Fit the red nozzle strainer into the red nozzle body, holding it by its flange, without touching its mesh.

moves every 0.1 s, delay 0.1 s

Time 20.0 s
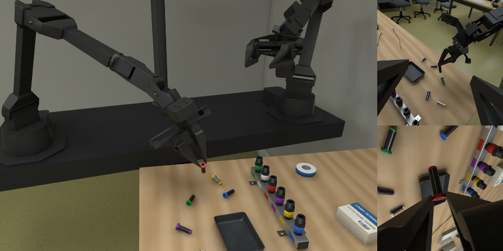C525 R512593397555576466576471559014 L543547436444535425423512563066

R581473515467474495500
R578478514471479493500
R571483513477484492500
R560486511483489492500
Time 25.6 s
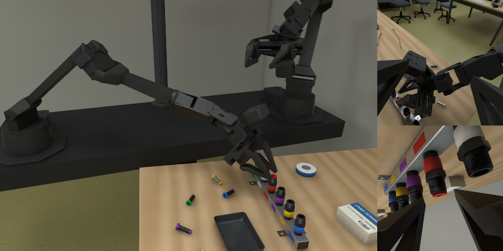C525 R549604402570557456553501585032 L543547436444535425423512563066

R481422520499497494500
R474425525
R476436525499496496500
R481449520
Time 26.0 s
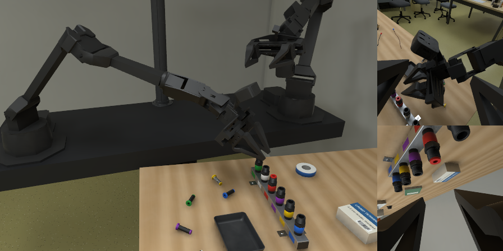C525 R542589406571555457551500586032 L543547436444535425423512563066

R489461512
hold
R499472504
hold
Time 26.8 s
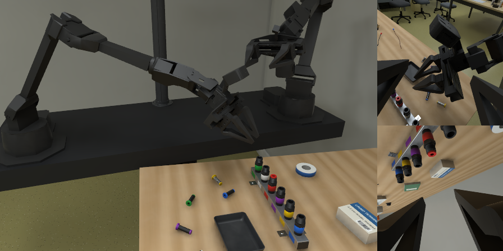C525 R538585409572556458550500587032 L543547436444535425423512563066

hold
hold
hold
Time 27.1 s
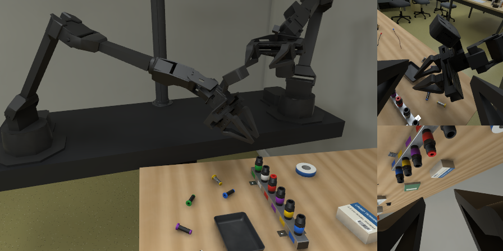C525 R538585409572556458550500587032 L543547436444535425423512563066

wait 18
R501473503
done
